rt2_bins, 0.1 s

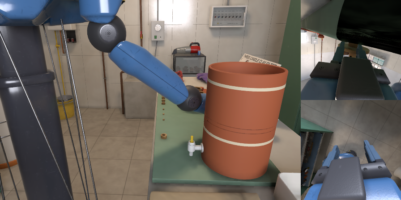R 427 -302 831, 34 -6 -94, -9 -100 3, 75. L 76 768 848, -93 -3 -36, 3 -100 0, 38. Base. Camera 678 -61 1223, -76 55 -33, 59 81 -1

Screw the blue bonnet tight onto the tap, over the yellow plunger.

0 128 128 128 128 128 128 51 122 129 125 128 128 128 153 128 128 128
